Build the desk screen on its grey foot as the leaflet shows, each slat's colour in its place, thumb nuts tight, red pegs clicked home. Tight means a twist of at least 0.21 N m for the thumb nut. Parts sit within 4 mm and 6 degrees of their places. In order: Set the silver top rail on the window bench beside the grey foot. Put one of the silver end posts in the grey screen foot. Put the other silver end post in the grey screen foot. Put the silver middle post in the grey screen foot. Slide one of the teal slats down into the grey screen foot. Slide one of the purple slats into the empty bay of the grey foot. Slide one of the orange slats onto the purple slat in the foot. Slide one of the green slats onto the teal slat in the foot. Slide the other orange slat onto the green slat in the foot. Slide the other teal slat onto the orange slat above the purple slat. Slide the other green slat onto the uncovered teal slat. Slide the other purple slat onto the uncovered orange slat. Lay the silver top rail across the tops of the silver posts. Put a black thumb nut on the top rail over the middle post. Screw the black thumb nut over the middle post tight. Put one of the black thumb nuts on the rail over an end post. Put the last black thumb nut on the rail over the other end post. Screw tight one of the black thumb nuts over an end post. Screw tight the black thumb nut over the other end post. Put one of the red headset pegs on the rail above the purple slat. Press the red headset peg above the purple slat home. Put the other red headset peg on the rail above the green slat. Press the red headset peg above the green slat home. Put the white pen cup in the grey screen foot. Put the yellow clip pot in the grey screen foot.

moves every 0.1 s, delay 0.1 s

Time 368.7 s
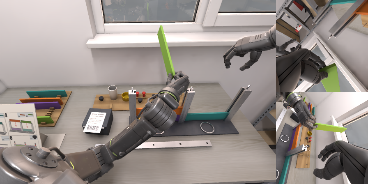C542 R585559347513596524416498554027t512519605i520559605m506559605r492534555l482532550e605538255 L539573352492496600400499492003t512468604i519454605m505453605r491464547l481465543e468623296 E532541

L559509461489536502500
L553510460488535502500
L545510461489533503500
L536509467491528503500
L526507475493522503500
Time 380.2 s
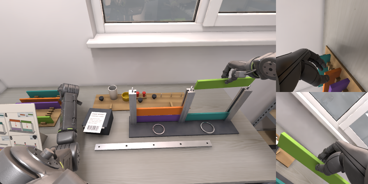C542 R593581358501597523498477597004t513530605i521546606m505547605r491536547l482535542e609542251 L394636390426567497503499400017t512476605i520446605m506446605r491466555l482467550e441620297 E532541

R500503499501501501500t503519493i497489495
R500505499
R500506498
R500505496
R500503494
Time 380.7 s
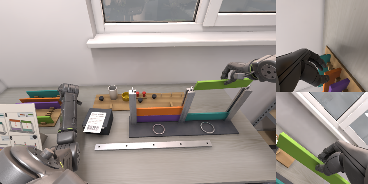C542 R593583358501597524499476597004t512530605i521546606m505547605r491536547l482535542e609543251 L394636390426567497503499400017t512476605i520446605m506446605r491466555l482467550e441620297 E532541

R499502495499500500500
R498501497498500500500
R497501500497500500500
R496501502497500500500
R497502502498500501500
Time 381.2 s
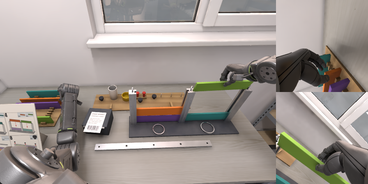C542 R592584357501598521499479598004t512530605i521546606m505547605r491536547l482535542e609543251 L393636390426567497503500400017t512476605i520446605m506446605r491466555l482467550e441620297 E532541

R499502501499500502500
R501502498499500502500
R501501497498500502500
R502501498496500501500
R502502501493500501500
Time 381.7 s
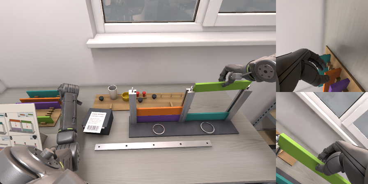C542 R592585358499598519500481598004t512530605i521546606m505547605r491536547l482535542e608544253 L393636390426567497503500400017t512476605i520446605m506446605r491466555l482467550e441620297 E532541

R502504505490500501500
R501504506488500501500
R500503504491500501500
R500501501
hold
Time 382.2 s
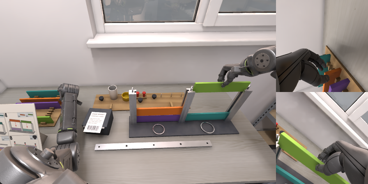C542 R592587359497600505500495600004t512530605i521546606m505547605r491536547l482535542e603545259 L394636390426567497503499400017t512476605i520446605m506446605r491466555l482467550e441620297 E532541

Rm500493497
R500499499500500500500
R500499499
hold
hold
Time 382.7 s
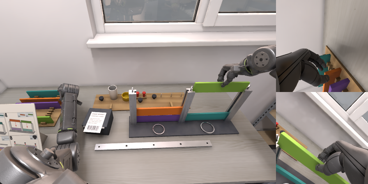C542 R592587360497600504500496600004t513530605i521546606m506547605r491536547l482535542e602545259 L394636390426567497503499400017t512476605i520446605m506446605r491466555l482467550e441620297 E532541

hold
R500506498
R500515498
R500528498
R500537498500500499500e500516502 L500499499
R500545498e499519503
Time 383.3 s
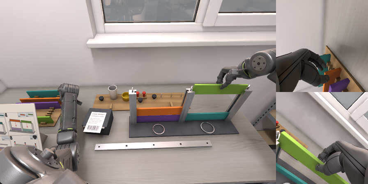C542 R592591359497600504500496600004t513530605i521546606m506547605r491536547l482535542e602547260 L394636390426567497503500400017t512476605i520446605m506446605r491466555l482467550e441620297 E532541

R499549498e497522506
R499550498e496524505
R499549498499501499500
R499543498
R499536498
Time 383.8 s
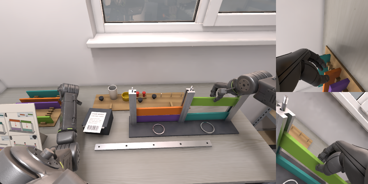C542 R592611359498600504500496600004t512530605i521546606m506547605r491536547l482535542e602555261 L393636390426567497503499400017t512476605i520446605m506446605r491466555l482467550e441620297 E532541

R500526498
R501518498
R500511498
hold
hold
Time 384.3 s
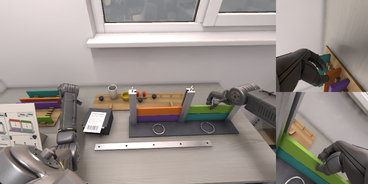C542 R592623359498600503501497600004t512530605i521546606m506547605r491536547l482535542e600562262 L393636390426567497503500400017t512476605i520446605m506446605r491466555l482467550e441620297 E532541

hold
Rt502515495i498492497m499494497 L497502499
R500500498t501505499i499497499m500498499 L494505499501500499500
Rt500499500i500501500m500501500 L491507498
Rt500499500i500501500 L490508498
Rt500498500i500502500m500502500 L490507499
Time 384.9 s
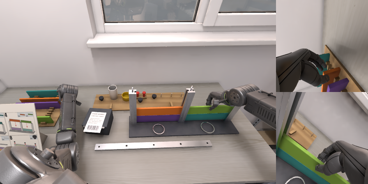C542 R592623359499600503501497600006t512529605i521547606m506548605r491536547l482535542e600562262 L392638390427568498503500400017t512476605i520446605m506446605r491466555l482467550e440620297 E532541

Rt500498500i500502500m500503500 L491506499
Rt500495500i500507500m500506500r500499501l500499501 L494504499
Rt500491500i500512500m500510500r500500503l501498502
Rr500499504l500499503
Rt501495499i499506499m499506500l501498504
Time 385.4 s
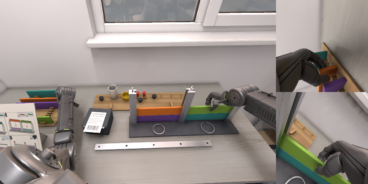C542 R592624359498600503501497600018t512524605i521553606m506554605r491536548l482534543e600562262 L389640390427568498503500400017t512476605i520446605m506446605r491466555l482467550e439619296 E532541

Rr500498504l500499505
hold
Rr500499503 Lt501495500i500504500m500505500
L500499499
Rr500500502l501500501 Lt500495500i500504500m500505500
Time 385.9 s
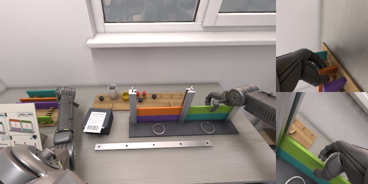C542 R592624359498600503501497600028t513519604i520559605m505560605r491534553l482533549e600562262 L389640390427568498503500400016t512475605i520447605m506447605r491466555l482467550e439619296 E532541

Lt500495500i500504500m500505500
L500499499t500495500i500504500m500505500
Lt500500499i500504500m499500500
Lt500497499i500501500m499502499
R500499499 Lt502480492i498507497m499509495r500500499l501500499
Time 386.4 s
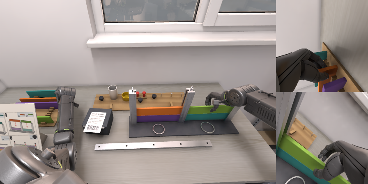C542 R592624359498600503501497600028t513519604i520559605m505560605r491534555l482532550e600562262 L388640390427568498503500400006t513471605i520452606m506452606r491466555l482467550e439619297 E532541

Lt504466483i497514493m499516491r500500497l501500498
Lt507459473i496520489m499520487
Lt506461474l501500498
Lr500500498l501500498
Lt507462475m499521487r500500498
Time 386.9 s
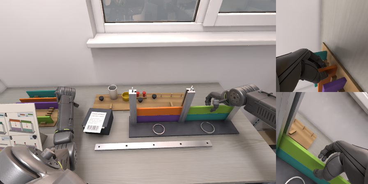C542 R592623359498600503501497600028t513519604i520559605m505560605r491534555l482532550e600562262 L388641390427568498503500400003t512468604i519453605m505453605r491466553l482467548e439619296 E532541

Lr500500498l500500498
R500498498
R500490498 L501494498500500501500t507462475r500500498l500500498
R501482498 L502488498500500502500
R501477499501499500500 L503483499500500503500
R501477499 L505481499500500503500r500499498l500499498
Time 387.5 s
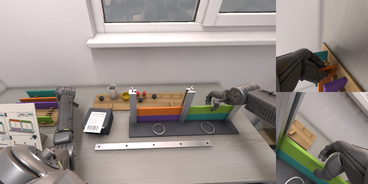C542 R592621359499600503501497600028t513519604i520559605m505560605r491534555l482532550e600561262 L389639390426567498503500400003t512468604i518453605m505453605r492466550l482467545e439619296 E532541

R500484499 L511480499500500504500
R500491498 L517478499500500506500
L522478499500499507500
L523478499500499508500
L521480500500500507500
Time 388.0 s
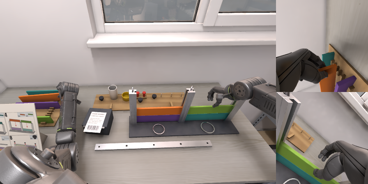C542 R593615359499600504500496600028t513519604i520559605m505560605r491534555l482532550e602558261 L393631390422563498503500400003t512468604i518453605m505453605r492465548l482466543e441620297 E532541

L517483500500500506500
L511489499500500504500
L506493499t506462475r500499499l500499499
hold
hold
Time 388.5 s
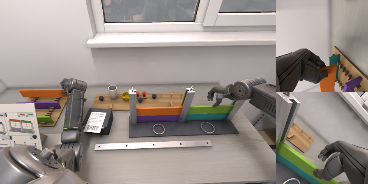C542 R592615359498600504500496600028t513519604i520559605m505560605r491534555l482532550e601558261 L400625390418557498503500400003t512468604i518453605m505453605r492465547l482466543e443620297 E532541

hold
R499492496500497499500 L503492496499502505500
R498482494501494497500 L507483494499503509500
R496468490502489495500e509481492 L516472490500506516500e498502496
R495457487503486493500 L524463488500509520500
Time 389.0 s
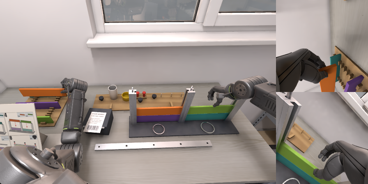C542 R592613359500600504497496600028t513519604i520559605m505560605r491534555l482532550e602557260 L400623390415553498502500400003t512468604i518453605m505453605r492465547l482465542e443620296 E532541

R494447484504482491500 L536458486501513522500
R493441483504479490500 L546455486502515522500
R492437482504478490500 L554456486503517520500
R492436482504477490500e508474486 L558458486503518518500t505462476r500499500
R493436481504477490500e507475485 L561462487504518516500
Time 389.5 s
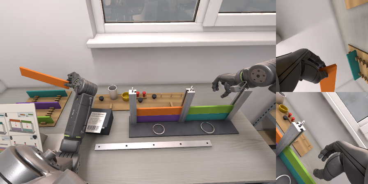C542 R590592354510599511471493596028t513519604i520559605m505560605r491534555l482532550e608547254 L415606386405527515484500401003t512468604i518453605m505453605r492465547l482465542e441624290 E532541

R493436481505477489500e505476487 L562464487504518514500
R492436481505477489500e502476490 L564467487504518512500
R492436481504478489500 L565468487504519511500
R493436482504478490500 L566470487504519509500
R493436482504478490500 L566472487504520508500
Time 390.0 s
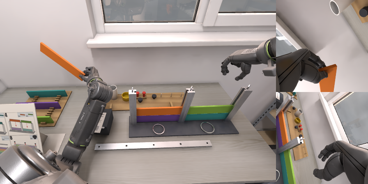C542 R587566347521595522441494580028t513519604i520559605m505560605r491534555l482532550e610536248 L441591381409506541459499409003t512468604i518453605m505453605r492464547l482465542e442625287 E532541

R493437482504478490500 L566473487504520506500
R494444484504479490500e491478499 L567475486504521505500
R498466491503483492500e493488502 L567476485504521504500
R503492500503488494500e496499505 L567477485504521504500
R506511506501493497500 L567478484503521503500
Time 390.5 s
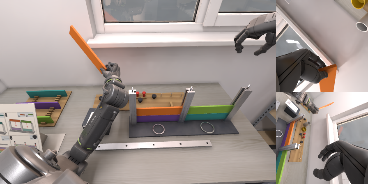C542 R585542341526590535419500559028t513519604i520559605m505560605r491534555l482532550e608528247 L469580377424496565435499424003t512468604i518453605m505453605r492464547l482465542e446625290 E532541

R507517508 L568480484503522503500
R504512505 L568481482502522502500
L567482481502523501500
L567483480501523500500
L567485479500524500500
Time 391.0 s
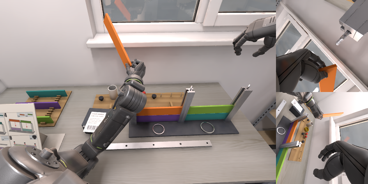C542 R586546344526589537416502553028t513519604i520559605m505560605r491534555l482532550e607530248 L498571370448491585415499447003t512468604i518453605m505453605r492464547l482465542e455623296 E532541

L567487477499525500500
L567488476499525499500
L566490474498526499500
L565491473497526499500
L564494470495527500500
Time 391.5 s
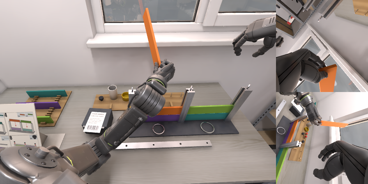C542 R586546344526589537416502554028t513519604i520559605m505560605r491534555l482532550e607530248 L527566361479492597402500479003t512468604i518453605m505453605r492464547l482465542e465621301 E532541

L563496468494527500500
L562498465493528500500
L560500463492529501500
L557503460491530502500e510481520
L553506458490530503500e508480521
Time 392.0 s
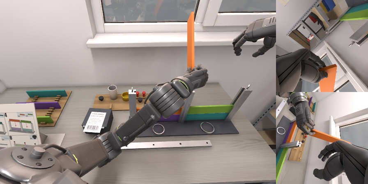C542 R586546344526589537416502554028t513519604i520559605m505560605r491534555l482532550e607530248 L554565348517501599401499517003t512468604i518453605m505453605r492464547l482465542e475617305 E532541

L545508459490527503500t505463476e507483517
L537509463490524504500
L527508470492518503500
L518506478494514503500
L510503487
